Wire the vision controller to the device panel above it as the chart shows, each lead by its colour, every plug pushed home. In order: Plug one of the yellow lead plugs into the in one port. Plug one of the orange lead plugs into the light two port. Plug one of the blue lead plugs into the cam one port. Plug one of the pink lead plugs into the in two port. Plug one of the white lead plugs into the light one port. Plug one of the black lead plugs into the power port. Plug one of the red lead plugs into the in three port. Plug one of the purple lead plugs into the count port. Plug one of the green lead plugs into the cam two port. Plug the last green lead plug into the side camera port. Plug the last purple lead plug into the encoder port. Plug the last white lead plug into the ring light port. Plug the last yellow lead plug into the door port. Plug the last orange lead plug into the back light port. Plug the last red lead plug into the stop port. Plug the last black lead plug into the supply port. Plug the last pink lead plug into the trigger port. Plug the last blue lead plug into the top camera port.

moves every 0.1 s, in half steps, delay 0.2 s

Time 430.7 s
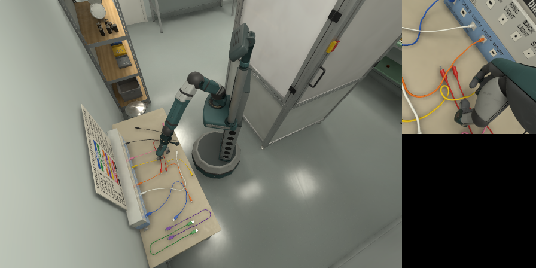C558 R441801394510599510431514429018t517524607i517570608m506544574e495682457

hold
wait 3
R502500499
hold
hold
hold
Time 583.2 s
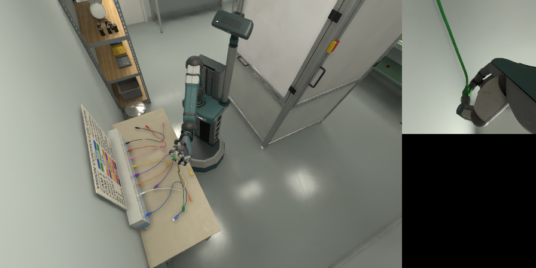C558 R472686335439453436567512427005t519532607i518559608m506545563e493666471

hold
R512524530504498499500
R526550561507496495500
R534560575510494494500
R534564570513494495500
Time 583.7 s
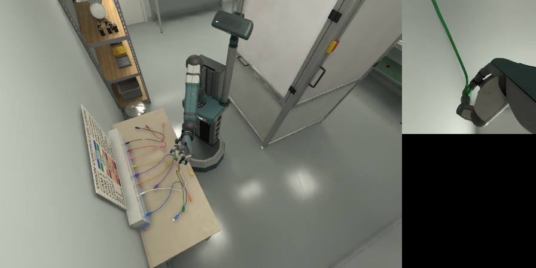C558 R475691342439455434569513428005t519532607i518559608m506545563e494665475

R532568563517494493500
R528568560520494490500t498512494
R520570550521494487500
R510572535521498487500
R496574517516500487500
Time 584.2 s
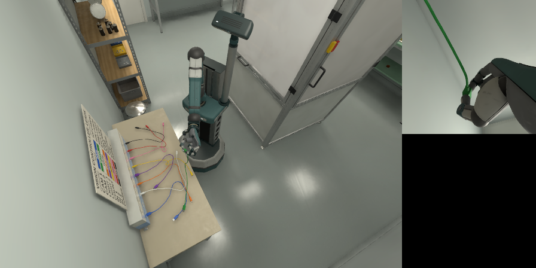C558 R483709358441471425574518435005t518533607i518559608m506545563e495662487

R483574505514504486500
R469576493511506485500
R458578482510508483500
R451580474508510482500
R447578469506510483500
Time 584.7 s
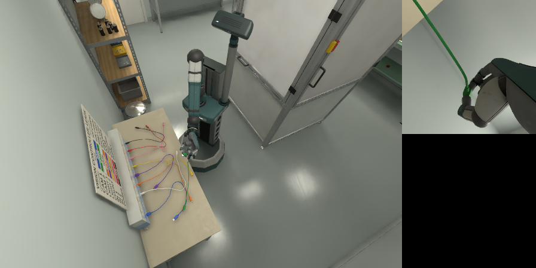C558 R477730359436489424574516435005t517533607i518559609m506545563e494664478

R447578469506510483500
R447576469505510481500
R447576469507510480500
R448576467509510479500
R447576465511512478500
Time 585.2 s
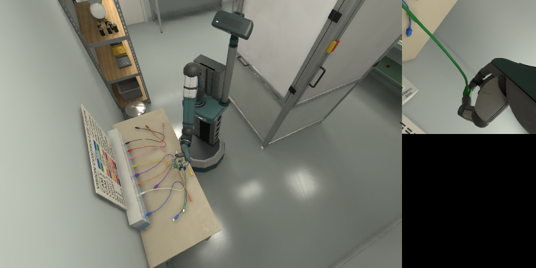C558 R463752350428505431569507428005t517533607i518559609m506545563e489672459

R448574462512512476500
R449572458516512474500
R450570455517512472500
R450570455517514472500
R452570455517514472500
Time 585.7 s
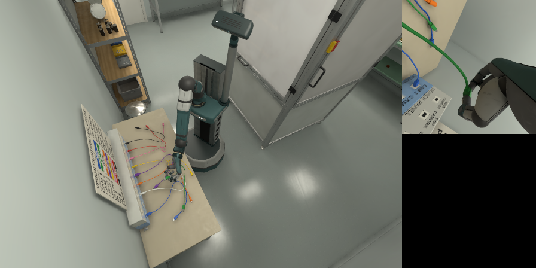C558 R449773340425530441562502421005t517533607i518559609m506545563e482683445

R449568454517514472500
R451568453515516473500
R453566457514514475500
R454562460513514478500
R457554463510512483500
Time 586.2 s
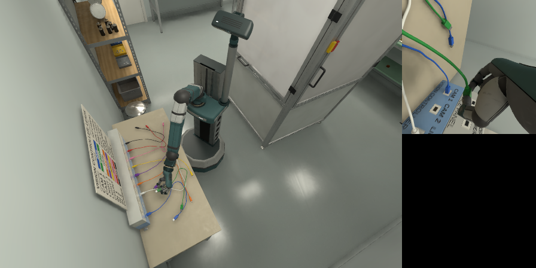C558 R435793328428555458551499414005t517533607i518559609m506545563e475698434

R459548467508510488500
R464540474503508492500
R470534478501506497500
R474526483t502512494i503486491
R478518487
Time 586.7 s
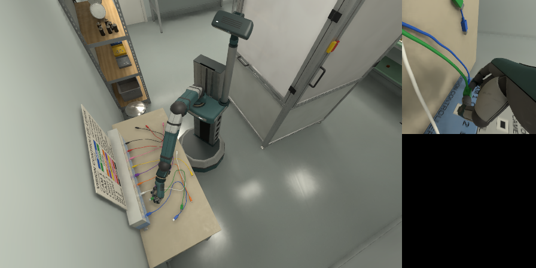C558 R424806320431565468543500410005t517533607i518559609m506545563e469714427

R484514491
R487510494499500503500
hold
hold
R500500500
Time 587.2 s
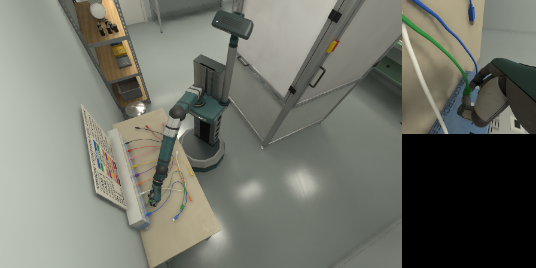C558 R420810318430564468542501409005t518533607i518559608m506545563e467719425

hold
Rt501515492i503484489
R492502497499500503500t501519489i504481486
R486502491500498504500t502519489i504480486
R488502492t502520488i503479485
hold
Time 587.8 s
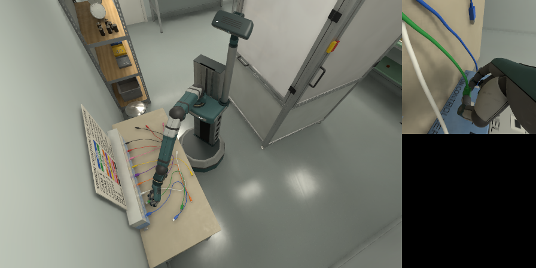C558 R419810317429563468542501409004t518533607i519559609m506545563e466721425

hold
hold
hold
R493500499497502499500
R488500496497504497500
R484500493
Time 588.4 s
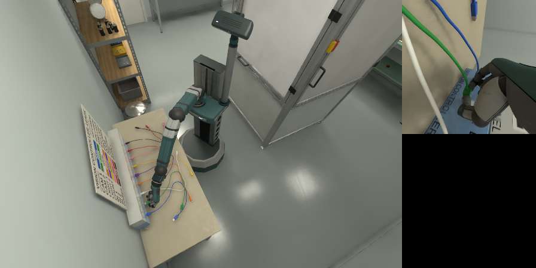C558 R418810316429562467542501409004t518533607i519559609m506545563e466722425

R487498494
R492498497
hold
R493500499
hold
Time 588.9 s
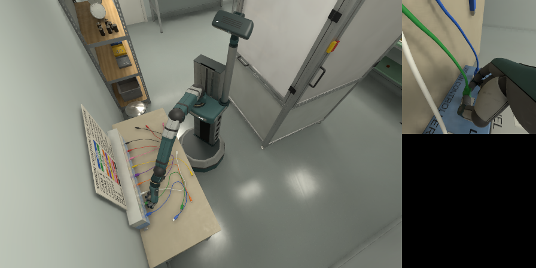C558 R416810315429563468541500409005t518533607i519559609m506545563e465724425

hold
R491498499500500500500
R487498499499500503500
R484498498
R483500496500502500500
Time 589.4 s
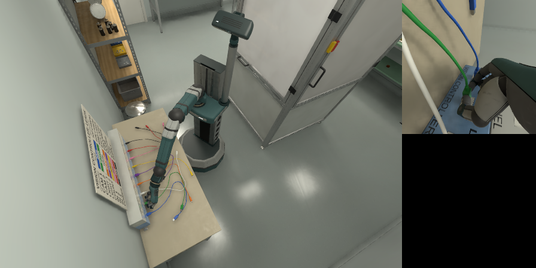C558 R415809315429562468541500409005t518533607i519559608m506545563e465724425

R479500496
R476500494
hold
R487500499t501521488i503480487
hold
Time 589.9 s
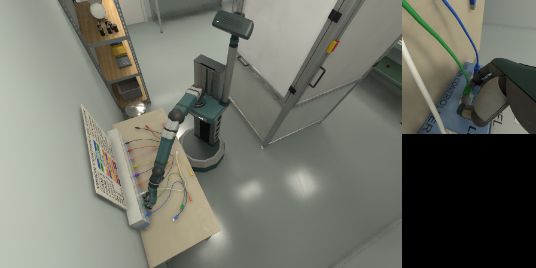C558 R413809314428562468540500408005t519533606i519559608m506545563e464726424

hold
R494502500
R501502502500500500500
R501502504
R501502502501500502500
R503502501
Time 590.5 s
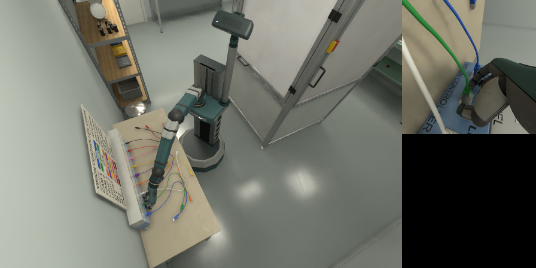C558 R413809314428562468540500409004t519533607i519559608m506545563e464725425

R501500502500500500500
hold
Rt501516491i502484490
Rt500506497i500494497
Rt500499500i500501500
Rt500496501i500503500
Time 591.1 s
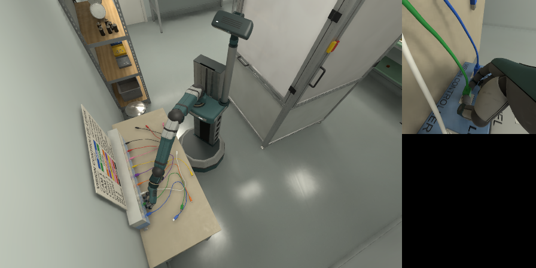C558 R413809314428562468541500409004t519533607i519559609m506545563e465725425

R503494501501498502500t500494501i500505499
R510482504t499490500i499511499m500499505
R516470509t499494499i498508499m500499506
R515466511t499498499m500500506
R513472510500498500500m500500506
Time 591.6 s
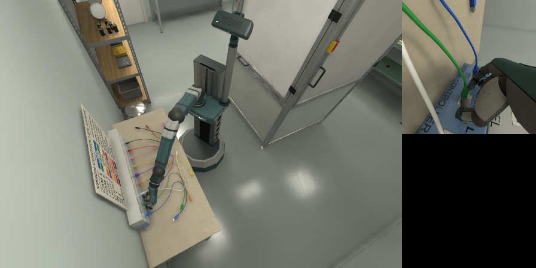C558 R415807315428561467542500409017t518524608i518568608m506544566e466721425

Rm500499505
R503494501
R500500500m500500502
hold
hold
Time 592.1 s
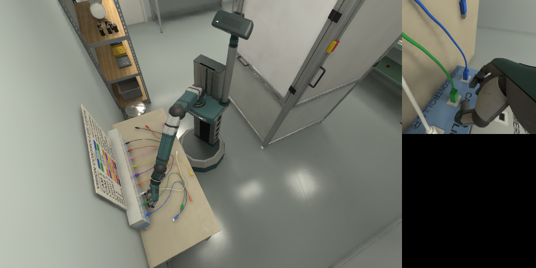C558 R417802316428561466543500410018t517524607i517570608m506543573e467717427

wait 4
R521490504500498500500
R546478507500494500500
R574466512500490500500
R594464514500488500500
R607462515500486500500
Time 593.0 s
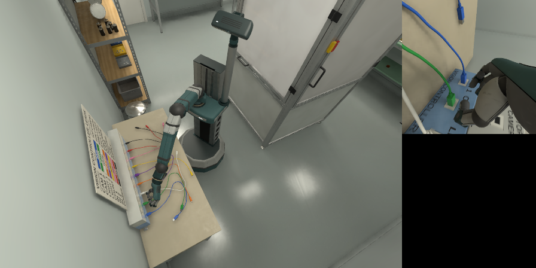C558 R424799317429561464545500411018t517524607i517570608m506544574e471710428

R614466517500484500500
R619470517502484499500
R621476516502482499500
R623480518500482500500
R623486518500482500500
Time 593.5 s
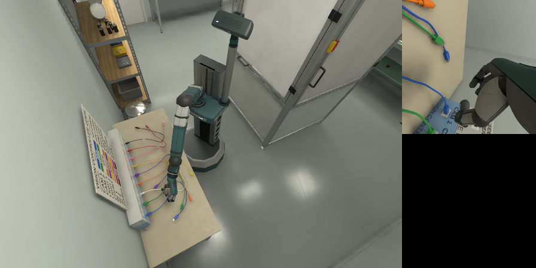C558 R454790322435561454558500418018t517524607i517570608m506544574e483696433

R618492515500482500500
R611500514502482499500
R591504513502486499500
R566502508499490498500
R536502505
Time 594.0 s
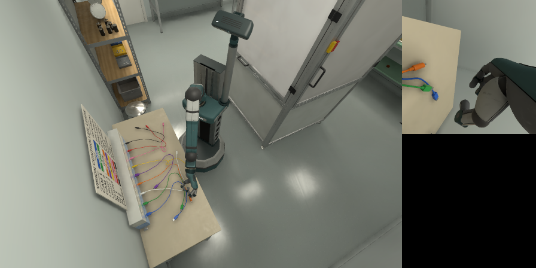C558 R485788326444561444571501429018t517524607i517570608m506544574e495690436

R513500501500498500500
hold
hold
R503500501 B501500498
B505500488
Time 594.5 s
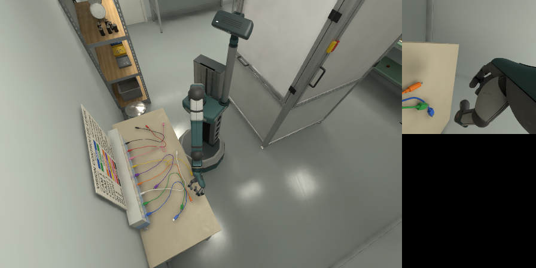C558 R491788327446561442573500432018t517524607i517570608m506544574e496690437

B513500472
R495502498 B522499455
B527499445
B526499445
B522499455
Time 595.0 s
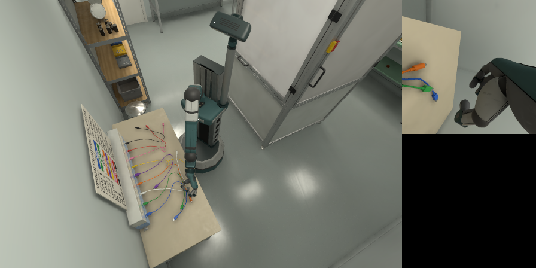C558 R469788324440561448566500425018t517524607i517570608m506544574e482690432

B514499471
hold
R505498502
hold
hold
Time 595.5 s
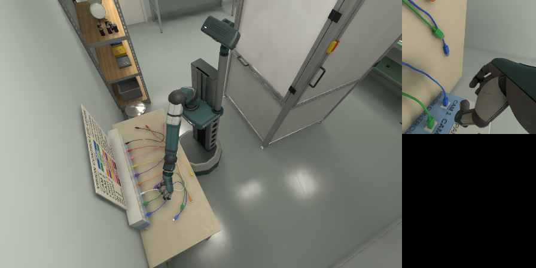C558 R442788323435561455557500418018t517524607i517570608m506544574e471690429

hold
hold
R522508491500496500500
R544520480501494497500
R567538469503490497500
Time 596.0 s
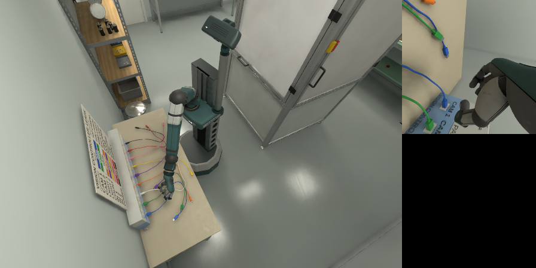C558 R444788323435561454557500418018t517524607i517570608m506544574e472691429

R581554461503488497500
R587568459503488497500
R582576463502488495500
R567568473503492497500
R546552481501494497500
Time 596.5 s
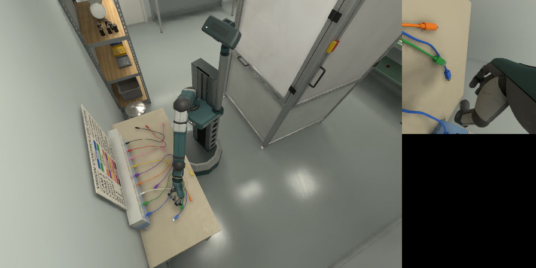C558 R463802314442564450565500424018t517524607i517570608m506544574e478703419

R527528491
hold
hold
hold
hold
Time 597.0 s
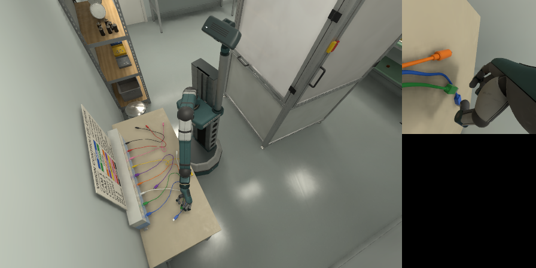C558 R471811310445566449568500427018t517524607i517570608m506544574e481709416

hold
R501514504
R500528506
R500532504
R499526503
R499522503
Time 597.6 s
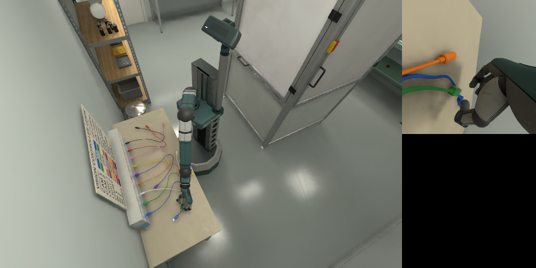C558 R471815311445566449568500427018t517524607i517570608m506544574e481712415

R499518503
R494510502
R489504504
R483500505500502500500
R479498506500504500500
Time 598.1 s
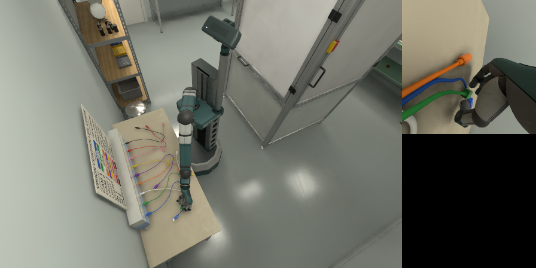C558 R470820311444565449568500426018t517524607i517570608m506544574e480714414

R479500506
R479500506500504500500
R480500508
R480498508500504500500
R480498510
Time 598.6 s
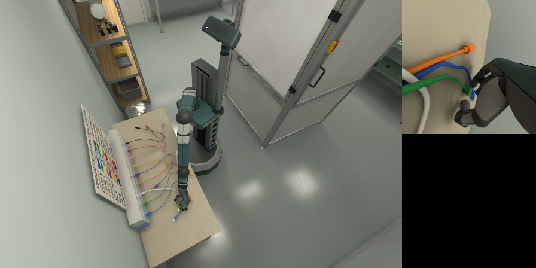C558 R465820313443565450565500424018t517524607i517570608m506544574e478713414

R481500512500502500500
R485500510500502500500
R490498506
R496488501
R501478497
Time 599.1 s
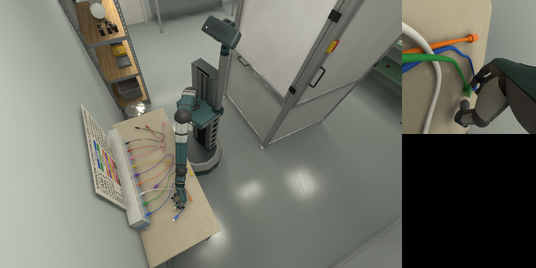C558 R461820316442565452564500423018t517524607i517570608m506544574e476712415

R506468498
R506466500
R504476500
hold
hold
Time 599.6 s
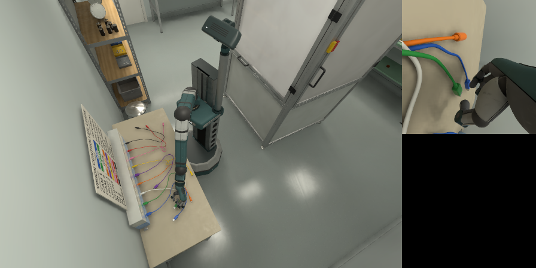C558 R461813315442565452564500423018t517524607i517570608m506544574e477707417

hold
R500512496
R499524492t500503499i500497499m500500499
R499530492t500501500i500499500m500499500
R499528496t500504499i500496499m500500499
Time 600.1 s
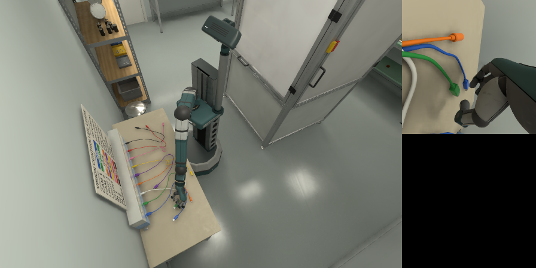C558 R461815314442566452564500423017t517524607i517569607m506544574e477709416

R500522500t500499500i500500501m500500501
R500518500t500503499i500497499m500500499
R500510500t500500501i500501500m500500501
hold
Ri500501501
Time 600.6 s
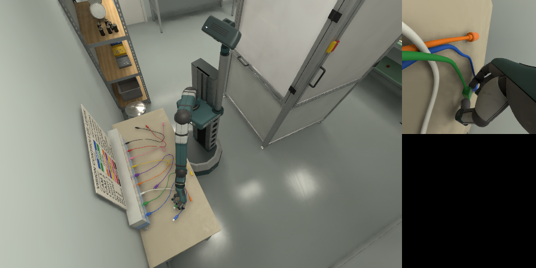C558 R461821314442566452564500423013t517527606i517567607m506543574e476714414

Rt500499500
Rt501505499i501495500
hold
Ri500495500
Rt500502500i500495500
Ri500495500
Rt500498500i500499499
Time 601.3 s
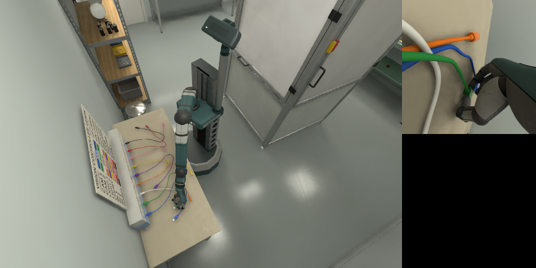C558 R461821314442566452564500423007t518531606i518563608m506543575e476714414

Rt500500499i501498498m500500499
Rt500505498i501495497m500500497
Rt500507497i501493497
Rm500500497
Rt501507497i502492496m500500497
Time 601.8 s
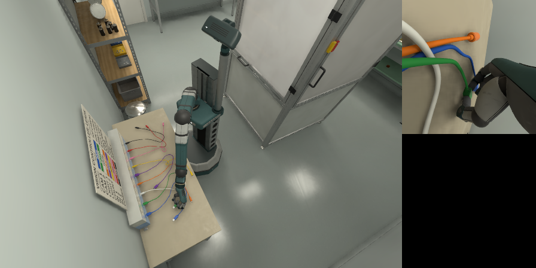C558 R461821314442566452564500423005t518532606i518560607m506544573e476714414

Ri502491496m500500497
Rm500500497
Rt500508496i501489495m500500497
R500492500t501511495i502487493m500500497
R500482500m500500497
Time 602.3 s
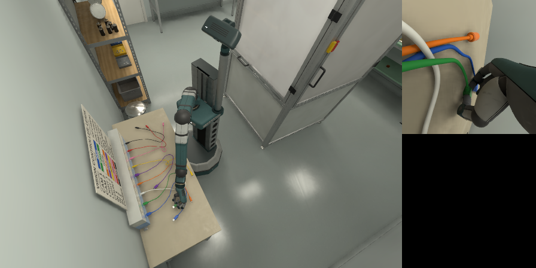C558 R461820314442565452564500423004t518533606i519560608m506544568e476714414

R497468499t500512494i502486492m500500497
R495460498502500499500t500512494m500501498
R490446496502502499500
R483434494501504497500
R471426492501506497500
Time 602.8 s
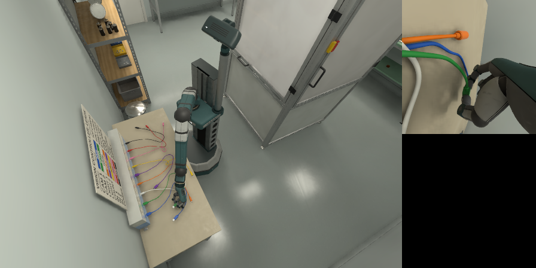C558 R461813313442566452564500423004t517533607i525558608m506544564e476708417

R461424488502508495500t503513493m500501499
R450424481501512493500
R440428479501514493500
R433440477503514492500
R428452477501514493500
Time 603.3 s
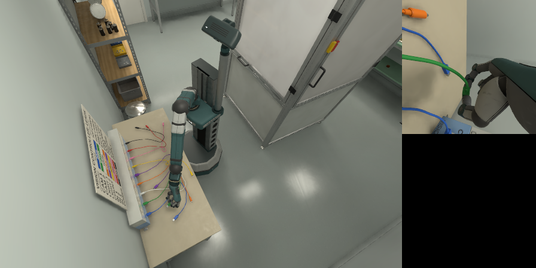C558 R451794310441569458557499418004t517533607i525558608m506545563e473699422

R433468477500512496500
R440480479501510497500t504513493i496486491
R450492481500508500500
R462500485
R472504490i502487493
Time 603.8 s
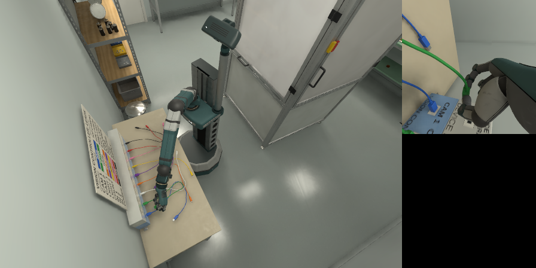C558 R434784304440572466548498412004t518533607i520559609m506546563e466702421

R482504492498502501500
R490504497
hold
hold
hold
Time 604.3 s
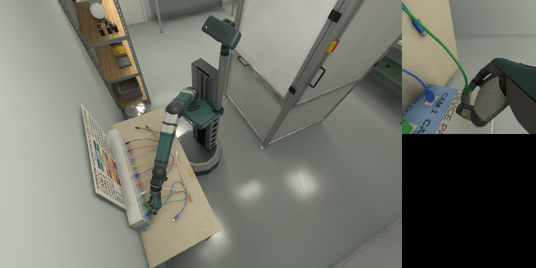C558 R428785302439572466546497411004t520533607i518559608m506546563e465705420

hold
hold
R495496498501498504500t501518490i504483488
R489494494500496506500t501519489i504482487
R484494493501496508500t502521488i505480486
R485496495502496506500
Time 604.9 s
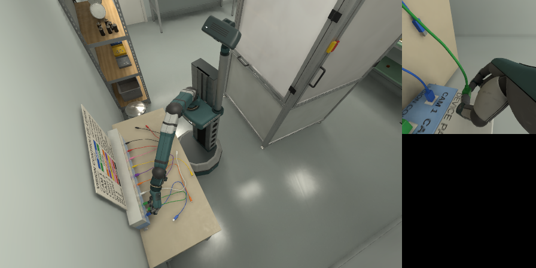C558 R428785302438571466547499412004t520533606i518559608m506546563e464706420

R490496497501498504500
Rt501520488
hold
hold
R495502498500504496500
